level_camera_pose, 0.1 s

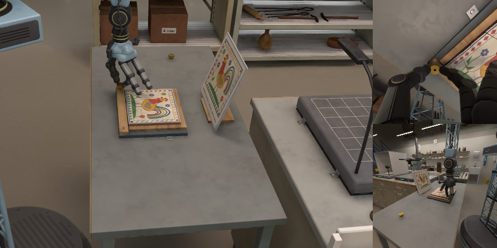R -192 943 1596, -1 100 0, 77 1 -63, 19, tips 0 -22 176, 30 125 157, 0 21 178, -30 126 156. Base. Camera 1013, 4 58 81, 100 -7 0
R452736649499600500577501437019t500500500i500500500m500500500r500500500 B500500500

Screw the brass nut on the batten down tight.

R452736649499600500539500408029t500489505i500503497m500500501
